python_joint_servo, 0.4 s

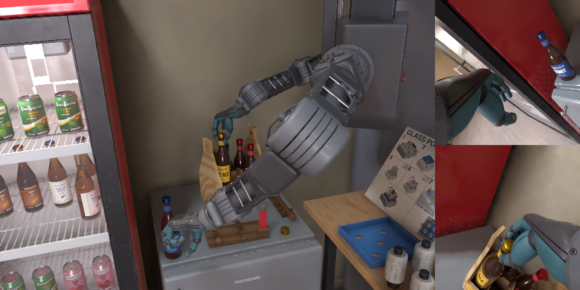R joints 58 39 -82 120 19 -87 98, 500 -85 298, 14 12 -98, 95 -29 10, 17, tips 16 30 124, 24 61 125, 7 62 125, -10 43 55. L joints 66 93 -118 123 -24 -40 105, 396 441 199, 27 15 -95, -96 -1 -27, 33, tips 15 -23 125, 24 -71 125, 6 -71 126, -10 -40 66. Torso joints 602. Base. Camera -74 1145 843, 40 -83 -39, -91 -41 -6
right.servo_j([1.008, 0.688, -1.428, 2.088, 0.329, -1.520, 1.716])
right.gripper.move(0.017)
right.move_thumb(0.016, 0.030, 0.124)
right.move_index(0.024, 0.061, 0.125)
right.move_middle(0.007, 0.062, 0.125)
right.move_ring(-0.010, 0.043, 0.055)
left.servo_j([1.156, 1.627, -2.065, 2.142, -0.424, -0.691, 1.828])
left.gripper.move(0.033)
left.move_thumb(0.015, -0.023, 0.125)
left.move_index(0.024, -0.071, 0.125)
left.move_middle(0.006, -0.071, 0.126)
left.move_ring(-0.010, -0.040, 0.066)
torso.move(0.602)
base.move(0.000, 0.000, 0.000)

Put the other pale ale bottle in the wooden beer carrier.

right.servo_j([0.932, 0.665, -1.490, 1.992, 0.220, -1.424, 1.762])
right.gripper.move(0.002)
right.move_thumb(0.018, 0.051, 0.117)
right.move_index(0.022, 0.051, 0.122)
right.move_middle(0.006, 0.052, 0.121)
left.servo_j([1.156, 1.625, -2.065, 2.141, -0.425, -0.692, 1.830])
left.move_thumb(0.014, -0.022, 0.125)
left.move_ring(-0.010, -0.040, 0.065)
